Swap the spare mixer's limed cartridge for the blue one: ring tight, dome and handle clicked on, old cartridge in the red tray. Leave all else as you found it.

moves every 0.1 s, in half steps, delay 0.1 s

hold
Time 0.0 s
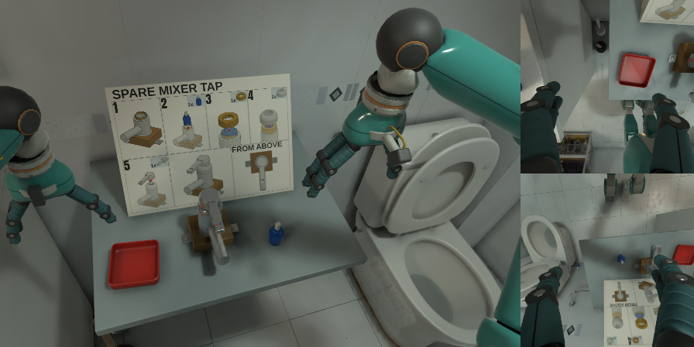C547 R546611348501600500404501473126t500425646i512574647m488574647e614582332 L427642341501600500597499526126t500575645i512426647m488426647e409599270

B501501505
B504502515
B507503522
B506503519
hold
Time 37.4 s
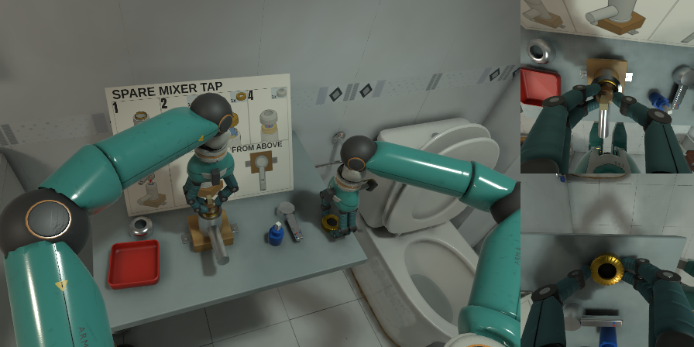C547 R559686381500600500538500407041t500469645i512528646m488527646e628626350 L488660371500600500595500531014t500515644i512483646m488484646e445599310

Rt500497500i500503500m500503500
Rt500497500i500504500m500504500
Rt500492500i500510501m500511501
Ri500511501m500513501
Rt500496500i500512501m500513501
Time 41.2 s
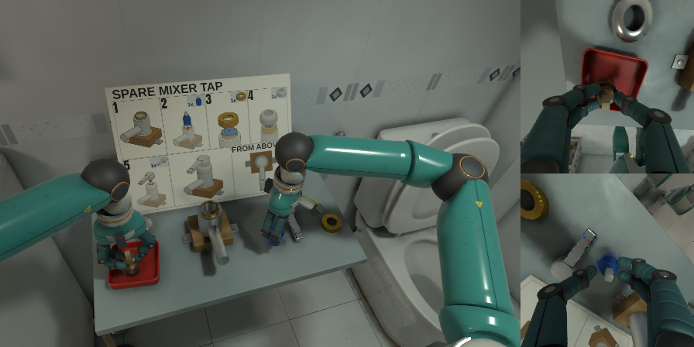C547 R525677368500600500453500412027t500478645i512522646m488522646e599620360 L449677346500600500595500531016t500516645i512483646m488484646e411604283

Rt500504500i500496500m500495500 Lt500502500i500498500m500498500
Rt500504500i500496500m500495500 Lt500503500i500497500m500497500
R500498500500502500500t500500501i500501500m500499500 Lt500504500i500496500m500496500
Rt500503499i500498500m500497499 Lt500507500i500493500m500493500
Rt500507497i500496499m500495498 Li500492500
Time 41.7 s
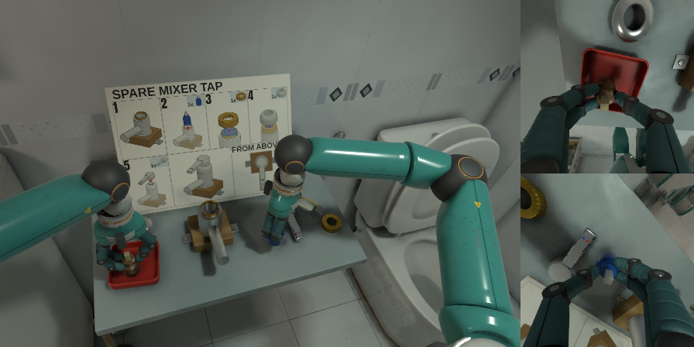C547 R525677368500600500453500412020t500481646i512518646m488518647e599620360 L449677346500600500595500531024t500520645i512480646m488480646e411604283

Rt500510496i500494498m500493497 Li500492501m500496501
R499496502m500493497 L500496500t500504501i500496501m500497501
R500476500500502500500t500507498m500492498 L500476500t500503500i500499500
R500450500500506500500t500506498m500493498 L500454500t500505500i500498500m500496500
R500424500500512500500e497462490 L501440503t500504500m500496500
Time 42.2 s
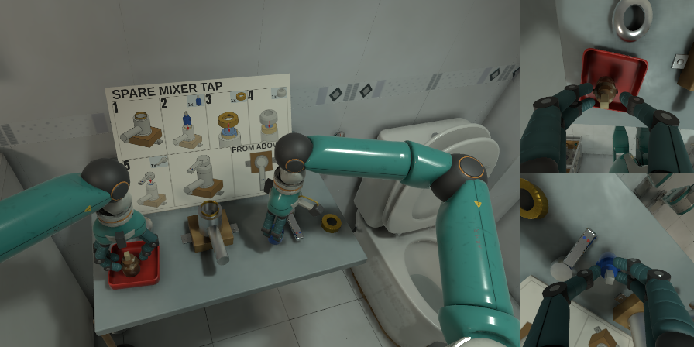C547 R525674368500600500452500413016t500483645i512516646m488517646e599618359 L449673346500600500595500531037t500527646i512472647m488474647e411603282

R494408500500516500500e489452489 L501440509t500504500i500497500m500496500e512476496
R474406501500520500500e465454491 L500458528t500504500i500496500m500496500
R447418503500524500500t500508497i500495499m500492497e443460493 L498480549500502500500t500504500m500496500
R422442506500524500500t500509497m500491497 L497498563t500505500i500495500m500495500
R405466508500522500500t500510496i500494498 L496508569m500496500
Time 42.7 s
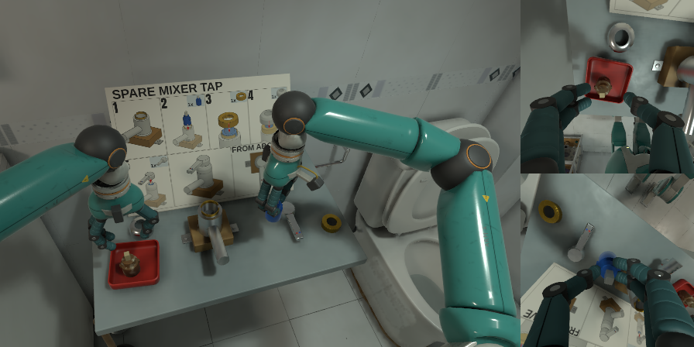C547 R519653368500600500438500421016t500483645i512516646m488517647e592608357 L449662352500600500595500530047t500533645i512468646m488469647e415600285

R398478507500522500500m500490497 L498510572t500505500i500495500m500495500
R398482507500520500500 L498512570m500496500
R410490505502518501500e404494475 L500522556502502501500t500505500i500495500m500495500
R425500505502516501500e422496474 L500536539m500496500
R454512503 L499540519t500504500i500496500m500495500
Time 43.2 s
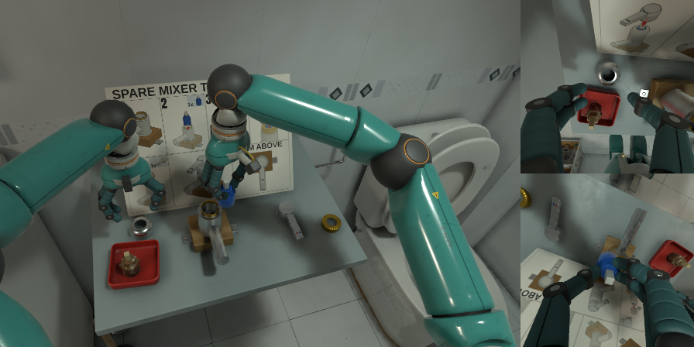C547 R491647370501600500423500436016t500483645i512515646m488517647e559605352 L448667371500600500596500529060t500539645i512462646m488462647e425606301

R480522503 L500534506i500497500m500497500
R495520502t500506498i500497499m500493498 L500522500
R499510502 L501512498
R500504500
L500502500
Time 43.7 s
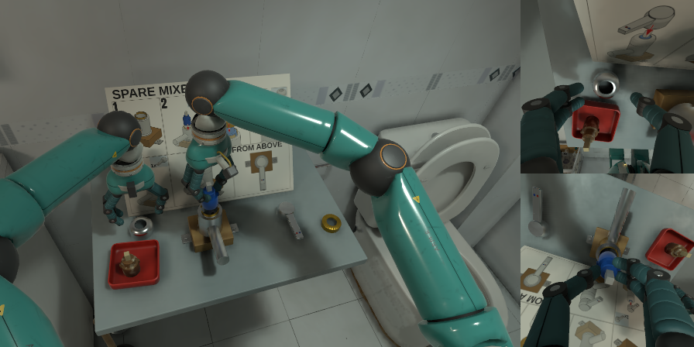C547 R486650370500600500422500438016t500483645i512516646m488517647e557607351 L448673372500600500596500529066t500542645i512459646m488459647e425608301

hold
hold
hold
R501500498497502501500
R503502497495504502500
R503508499495502502500
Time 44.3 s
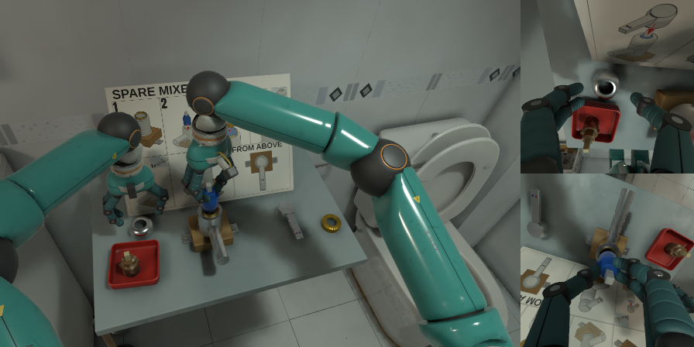C547 R487651370499600498421498439016t500483645i512516646m488517647e558608352 L448674372500600500596500529067t500542645i512459646m488459647e425608301

R500510500
R500510500
R500510500
R500510500
R500510500
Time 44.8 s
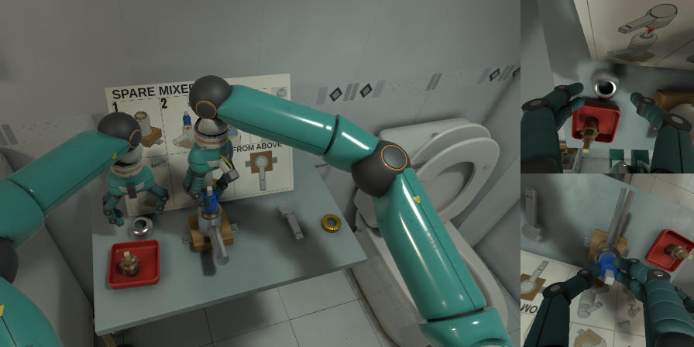C547 R487654370499600497421497439016t500483645i512516646m488517647e559609353 L448674372500600500596500529067t500542645i512459646m488459647e425608301

R500512500
R500512500
R500510500
R500510500
R500510500
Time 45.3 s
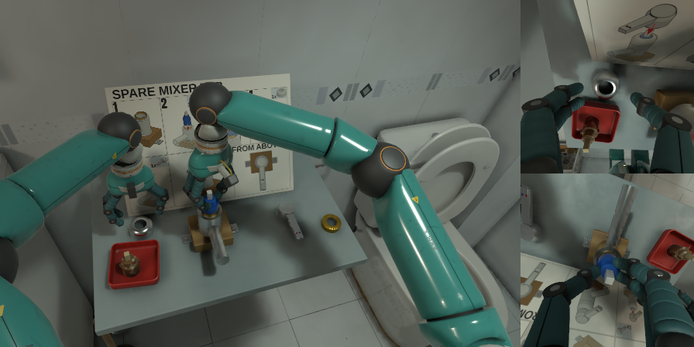C547 R487657370499600497421497439016t500483645i512516646m488517647e559611354 L448674372500600500596500529067t500542645i512459646m488459647e425608301

R500510500
R500510500
R500512500
R500512500
R500510500
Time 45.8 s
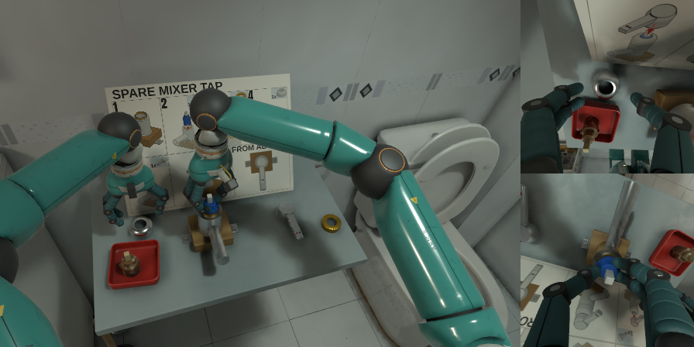C547 R487660370499600497421497439016t500483645i512516646m488517647e559613354 L448674372500600500596500529067t500542645i512459646m488459647e425608301

R500510500
R500510500
R500500500t500508498i500496499m500491497
Rt500509497i500495499m500490497
hold
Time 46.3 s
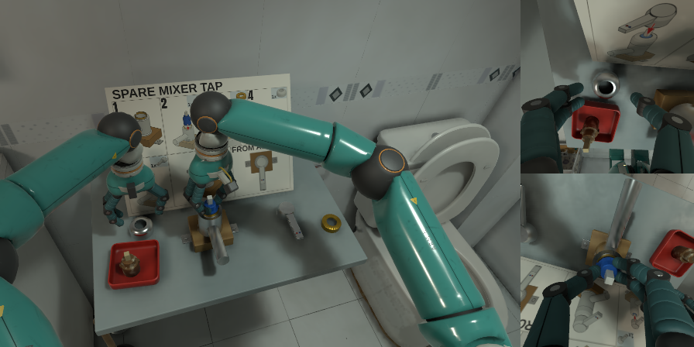C547 R487660370499600497421497439016t500483645i512515646m488517647e560613355 L448674372500600500596500529067t500542645i512459646m488459647e425608301

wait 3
Rt500507498i500496499m500492498
Rt500503499i500499499m500497499
Rt500499500i500501500m500501500
Rt500498500i500502500m500502500
Rt500497500i500503500m500503500
Rt500496500i500504500m500504500
hold
hold
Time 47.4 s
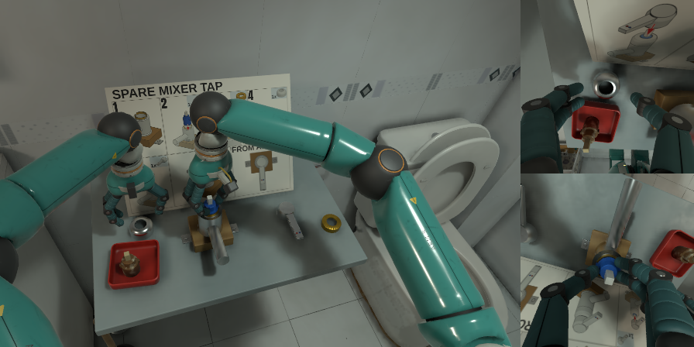C547 R487661370499600497421497439024t500479645i512519646m488520647e559613355 L448674372500600500596500529067t500542645i512459646m488459647e425608301

R500496500t500498500i500503500m500503500
R500476500503500499500t500496500i500505500m500503500
R502452501t500497500i500504500
R509440499503496499500t500496500i500504500m500503500
R521444502505492498500t500497500i500503500m500503500
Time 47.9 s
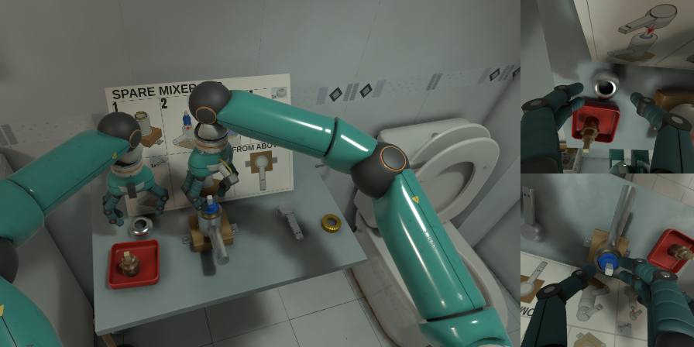C547 R487654370499600498421498438032t500475645i512524646m488524647e559611353 L448674372500600500596500529067t500542645i512459646m488459647e425608301

R548464508503480499500t500497500i500503500
R575488510500466500500t500497500i500503500m500503500e576492519
R596504514498458499500t500497500i500503500e594500522
R602506514498456499500t500497500i500503500m500503500
R604506515498454499500i500503500
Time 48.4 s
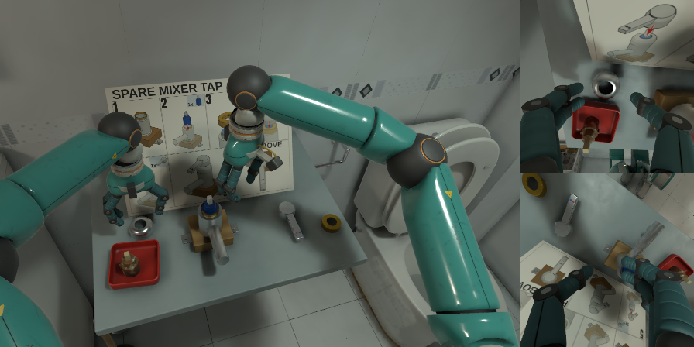C547 R508648373500600500444500417041t500470646i512529646m488528647e579608357 L448674372500600500596500529067t500542645i512459646m488459647e425608301

R604504515500454500500t500497500i500503500m500503500
R604504515501454498500
R604504513499454497500t500497500i500503500m500503499e592510491
R602504514498454499500e590508484
R602504514498454499500t500497500i500503500m500503500e585508480
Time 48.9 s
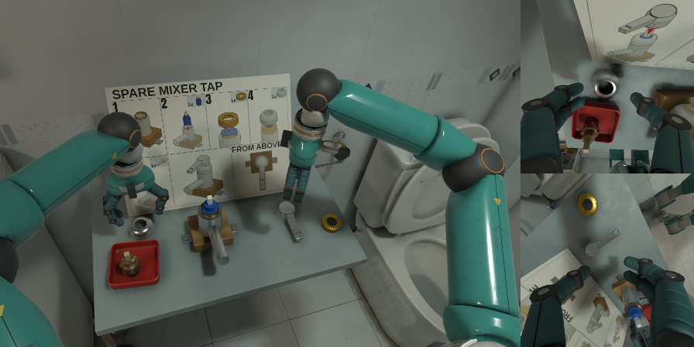C547 R533649377500600500481500402048t500467646i512532646m488532647e600611357 L448674372500600500596500529067t500542645i512459646m488459647e425608301

R602512514498452499500t500497500i500503500m500503500
R596522514500452500500t500497500i500503500m500503500
R575544510501464498500t500497500i500503500m500503500
R549564506501480498500t500497500i500503500m500503500
R524582505t500497500i500503500m500503500
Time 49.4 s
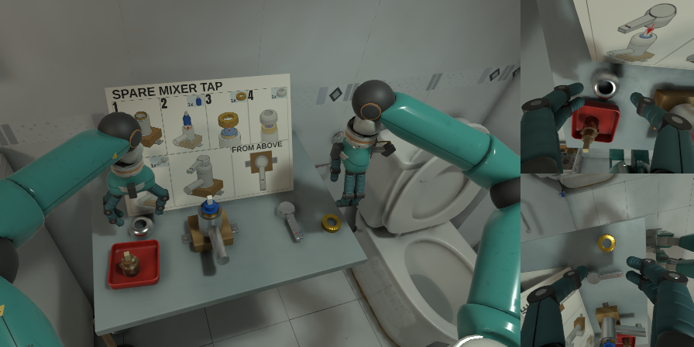C547 R558658380500600500520500402056t500463645i512536646m488536646e625617350 L448674372500600500596500529067t500542645i512459646m488459647e425608301

R508588501i500503500m500503500
R502572501
R500546500t500499500e504510500
R500524500e503502499
R500510500500500500500
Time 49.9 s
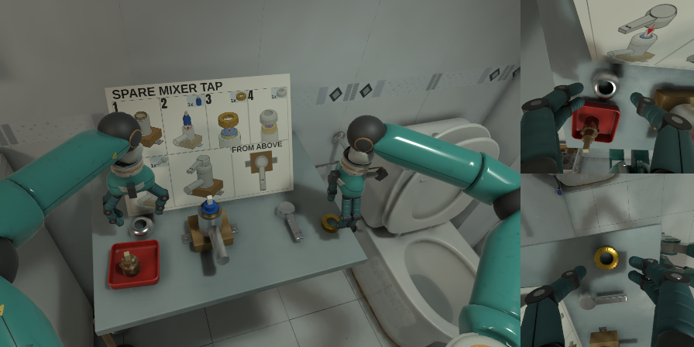C547 R559674381500600500520500402061t500461645i512538646m488538646e628622350 L448674372500600500596500529067t500542645i512459646m488459647e425608301

hold
hold
hold
R499524502t500502500i500498500m500498500
R501548503t500507499i500495500m500495500
R501554503t500504500i500497500m500497500
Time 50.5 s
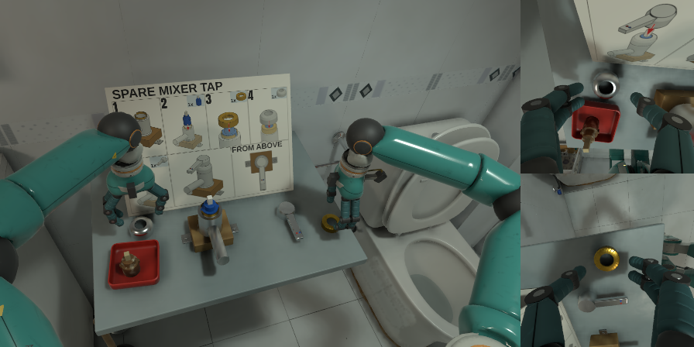C547 R559678381500600500520500402060t500461645i512538646m488538646e628625350 L448674372500600500596500529067t500542645i512459646m488459647e425608301

R500546500t500513498i500490499m500490499
R500528500500498500500t500504500i500494500m500494500
Rt500504500
Rt500497501i500496501m500496501
R500502500500502500500i500501501
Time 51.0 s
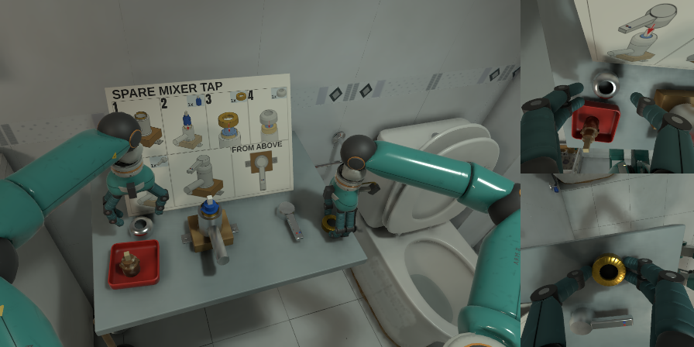C547 R559686381500600500521500402044t500470645i512530646m488531646e628627350 L448674372500600500596500529067t500542645i512459646m488459647e425608301

Ri500501500m500495500
Rm500495500
R501502503t500514497i500489498m500490498
Rt500528491i500477494m500479494
R501498503t500538483i500470489m500471489
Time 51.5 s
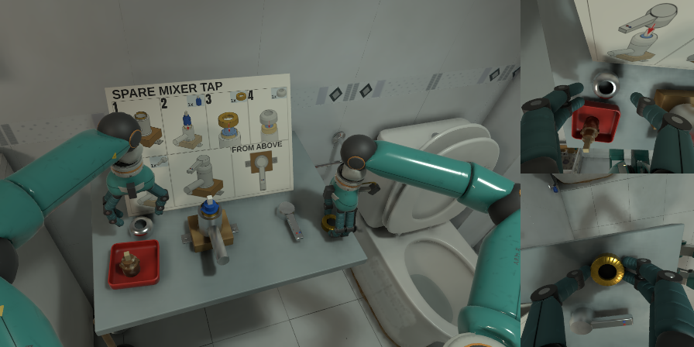C547 R559686381500600499521499402039t500471645i512527646m488528646e628627350 L448674372500600500596500529067t500542645i512459646m488459647e425608301

R499474502503496499500t500534485i500474491m500472490
R500444500502492501500t500532486
R498416499500484500500t500529488i500476492m500475491e495466496
R498400499500478500500t500527490i500477493m500476493e488458497
R488394497500472500500t500526490i500478493m500477493
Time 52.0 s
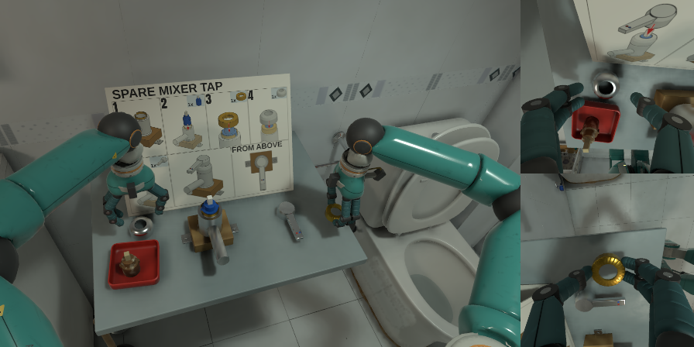C547 R559670381500600500531500405038t500472645i512527646m488528646e627621350 L448674372500600500596500529067t500542645i512459646m488459647e425608301

R472398495498470499500t500525491m500478493
R443418493498468499500i500479494
R418440489500468500500
R403466485500470500500e414482528
R394486484500474500500t500524492m500479494e411488525
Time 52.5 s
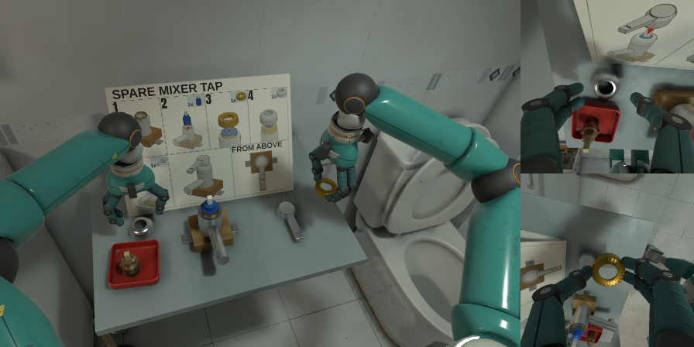C547 R543650378500600500558500418038t500472645i512527646m488528646e610614355 L448674372500600500596500529067t500542645i512459646m488459647e425608301

R392496486500474500500e403492522
R392496486502474501500e404496516
R392498486502476501500e400492508
R390496485500476500500t500524492i500481494m500480494
R392494486500474500500
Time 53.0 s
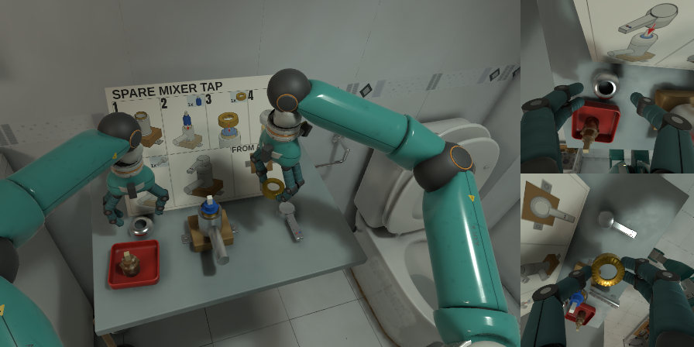C547 R513649374501600500575499434039t500471645i512527646m488527646e582612359 L448674372500600500596500529067t500542645i512459646m488459647e425608301

R394496484502474501500t500523492
R396498485501476503500
R404500486501478503500e408494472
R435518492502484501500e439502480
R465536495502492501500e472514495
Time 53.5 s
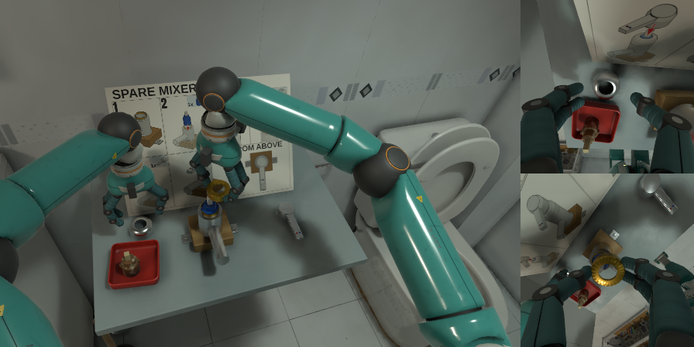C547 R487650370501600500588499452039t500471645i512527646m488527646e557612353 L448674372500600500596500529067t500542645i512459646m488459647e425608301

R487544499
R497540501
R502526501
R500510500
R500504500
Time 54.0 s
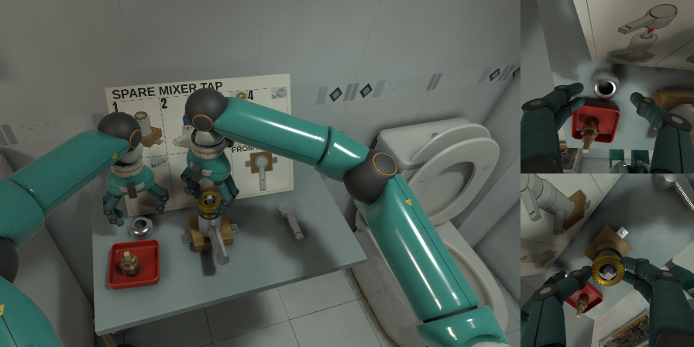C547 R486658370500600500588500453039t500471645i512527646m488527646e557616355 L448674372500600500596500529067t500542645i512459646m488459647e425608301

hold
hold
hold
R503500499 L499514497t500499500i500501500m500501500
R503504499 L499530497
R502508501 L499542497t500495500i500504500m500504500
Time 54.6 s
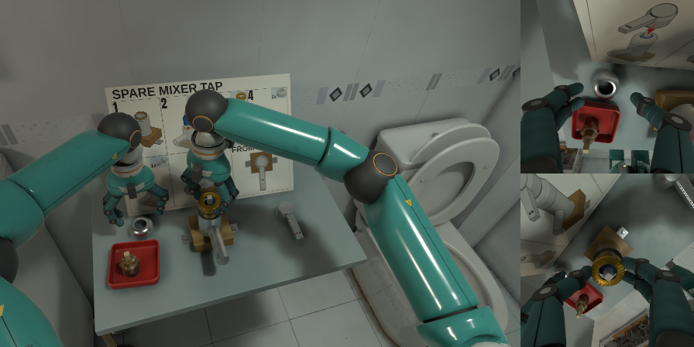C547 R486659370500600500588500453039t500471645i512527646m488527646e558617355 L448675372500600500596500529066t500542645i512459646m488459647e424608301

R501510503 L500542500t500497500i500503500m500503500
R500510500 L500536500t500494500i500505500m500505500
R500508500 L500528500t500497500i500503500m500503500
R500510500 L500516500t500489500i500511500m500511500
R500510500 L500506500500498500500t500492499i500506499m500506499
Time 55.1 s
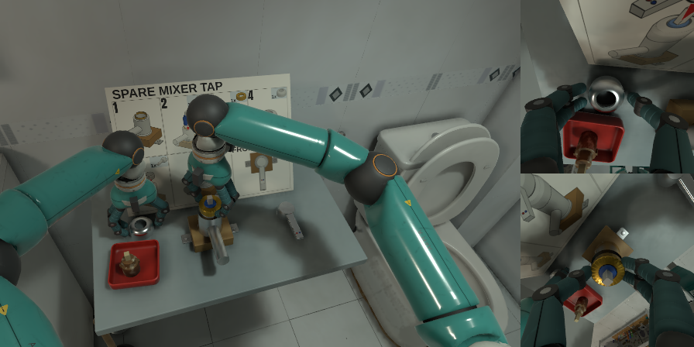C547 R486661370500600500588500453039t500471645i512527646m488527646e558618356 L448685372500600500596500529056t500536645i512464646m488464647e423613303

R500508500 Lt500478495i500517497m500517497
L500500500500502500500t500467487i500525493m500526493
Lt500463484i500529491m500529491
Lt500462483i500531490m500531490
Lt500464484
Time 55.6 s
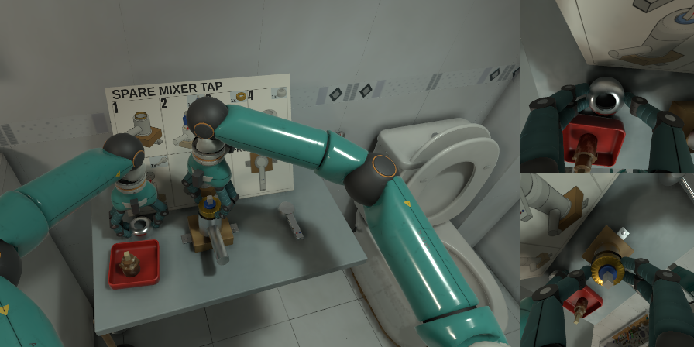C547 R486662370500600500588500453039t500471645i512526646m488527646e558619356 L448686372500600500596500529045t500530645i512468646m488468646e423613303

L500498500i500530490
Lt500465485i500530491m500530490
hold
R502504501500524500500 L500488500
R502504501500566500500e503492499 L500468500
R500504500500596500500 L496444494
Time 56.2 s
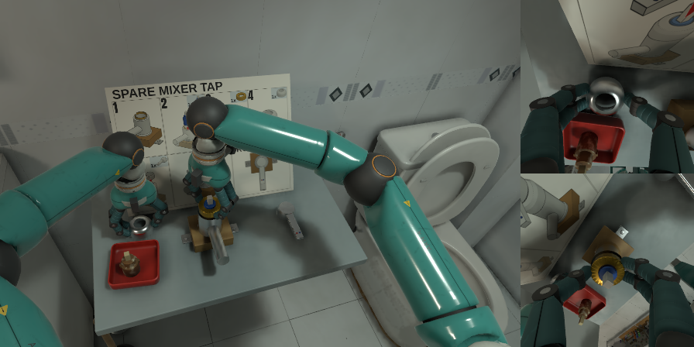C547 R486662370500600500575500434039t500471645i512526646m488527646e558618355 L448682372500600500596500529045t500530645i512468646m488468646e423612302

R500504500502606501500 L492428482t500466486i500529491m500529491
R500504500502606501500 L483424466
R500504500501608503500e506494500 L474428451
R500504500499608502500 L471432442e471464442
R500504500500608500500 L472434440
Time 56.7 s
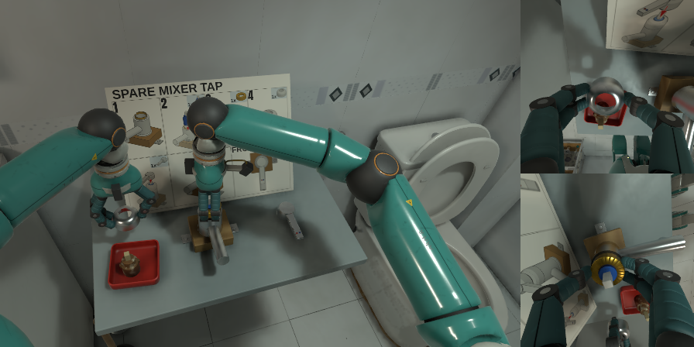C547 R486662370500600500486500401039t500471645i512526646m488527646e559616355 L443663361500600501596500529045t500530645i512468646m488468646e418603291

R500504500502608501500 L473436442
R500504500502606501500e505488498 L473442449
R500504500500606500500 L477454459
R501504503500608500500 L486470471
R501504503502608501500e501490498 L493484484
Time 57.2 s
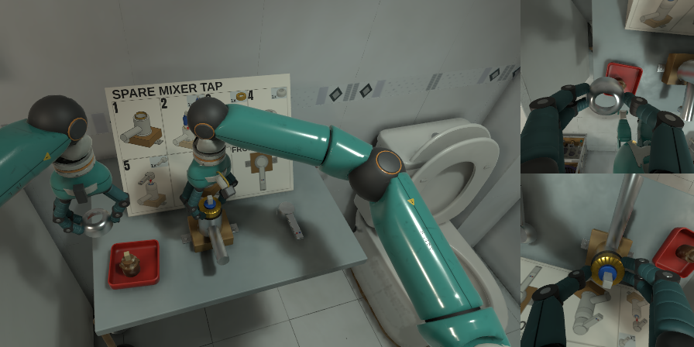C547 R486662370500600499409500458039t500471645i512526646m488527646e559615355 L437649349500600501596500529045t500530645i512468646m488468646e412598278

R502504501502608501500
R501502503500608500500 L500498500
R501502503500606500500e497490497
R501502503500606500500
R503502503500608500500e501488496
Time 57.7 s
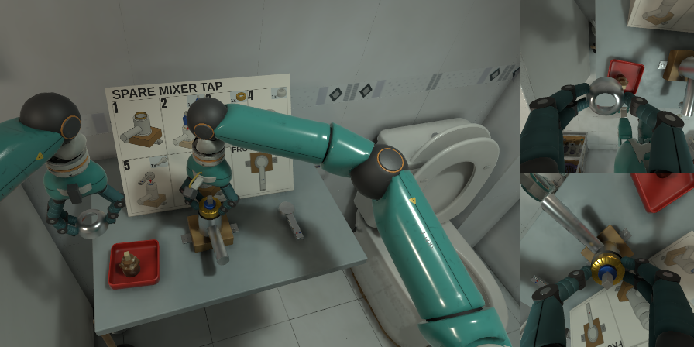C547 R486662369500600500415500553039t500471645i512526646m488527646e559612354 L436648348500600500596500529045t500530645i512468646m488468646e412598278

R503502503500608500500
R504502501502606501500
R504502501502606501500e501486496
R504502501500606500500
R504502501500608500500e500486494
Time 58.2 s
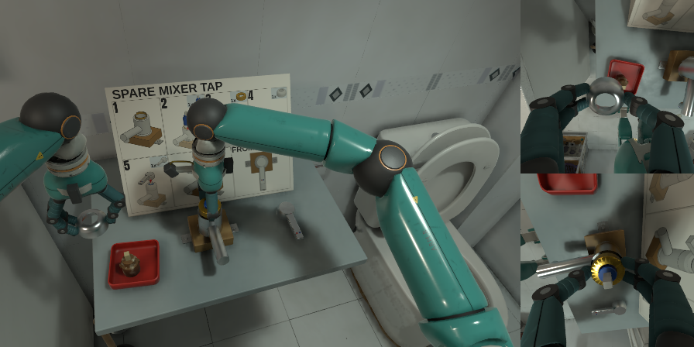C547 R486663369500600500498500600039t500471645i512526646m488527646e559609353 L436648348500600500596500529045t500530645i512468646m488468646e412598278

R504502501500608500500
R506502502500606500500e500484494
R504502501500606500500
R504502501500606500500t500513497i500490498m500490498
R504502501500606500500t500501500i500500501m500500501e503486493
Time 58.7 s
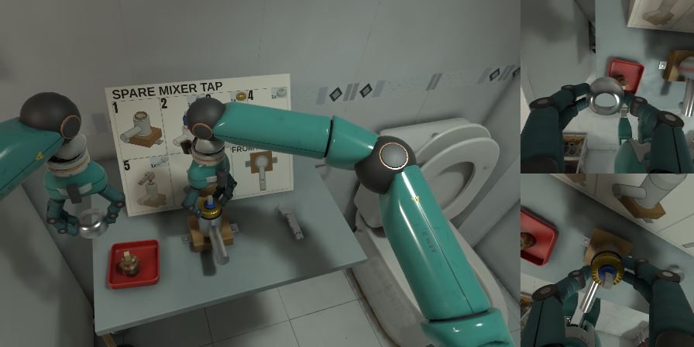C547 R486663370500600500583500555039t500471645i512526646m488527646e559605351 L436648348500600500596500529045t500530645i512468646m488468646e412598278

R504500500502582501500t500499500i500502500m500502500
R504498500500540500500t500498500i500503500m500503500
R502496501t500498500i500504500m500504500
R501496503500502500500t500497500i500506500m500506500
R500498500500476500500t500497500
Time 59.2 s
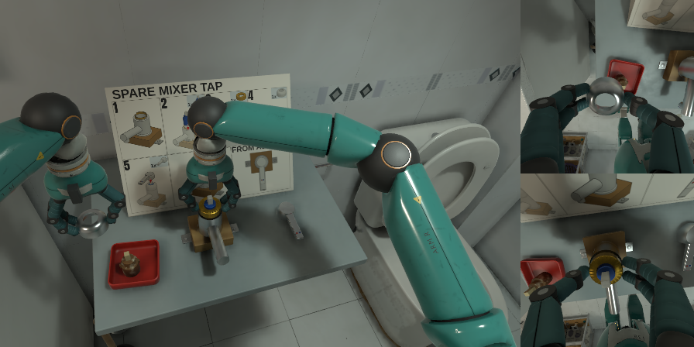C547 R486662370500600500598500521047t500466646i512530646m488530647e559603350 L436648348500600500596500529045t500530645i512468646m488468646e412598278

R500500500500434500500t500497500i500504500
R500502500501404498500t500499500e503508503
R500502500501396498500
R499500497500394500500
R500500500498394499500
